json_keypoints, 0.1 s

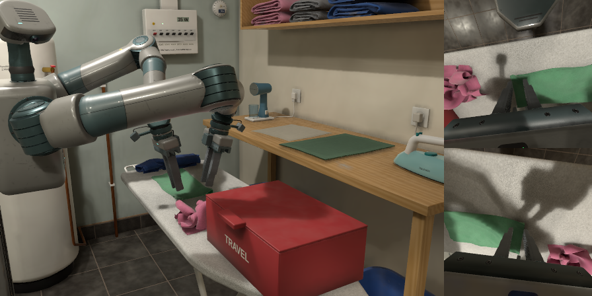R 563 -118 926, -24 7 -97, -2 -100 -7, 29. L 459 -111 926, 20 -7 -98, 2 100 -7, 29. Base. Camera 38 -1261 1369, 44 86 -25, 89 -46 -2
{"right": {"points": [591.8, -126.8, 1041.9, 563.2, -94.2, 927.4, 562.1, -142.7, 924.2]}, "left": {"points": [434.2, -103.3, 1043.3, 459.0, -87.0, 924.5, 458.2, -135.8, 927.7]}, "base": [0.0, 0.0, 0.000]}

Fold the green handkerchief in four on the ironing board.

{"right": {"points": [589.2, -126.7, 1041.9, 562.5, -93.8, 927.0, 561.5, -142.3, 923.6]}, "left": {"points": [438.6, -108.4, 1043.6, 461.3, -89.1, 924.8, 460.8, -138.0, 926.8]}, "base": [0.0, -0.1, 0.000]}
